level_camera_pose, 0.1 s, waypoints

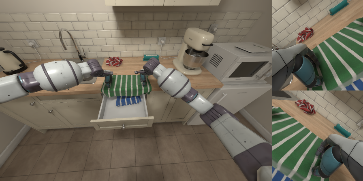R 61 517 623, 0 100 0, -12 0 99, 42, tips 21 27 154, 30 89 155, 6 89 154. L -233 517 607, 0 100 1, 0 1 -100, 40, tips 21 -27 154, 30 -87 155, 5 -87 155. Base. Head -5 45. Camera 1448, 0 71 71, 100 0 0
R515629406500600500488500599042t500500500i500500500m500500500 L442629402500600501500501400040t500500500i500500500m500500500 B500500500 E500500

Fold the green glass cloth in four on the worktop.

R515630406500600500487500599033t500504500i500495500m500495500 L441630402500600501500501400030t500495500i500506500m500506500
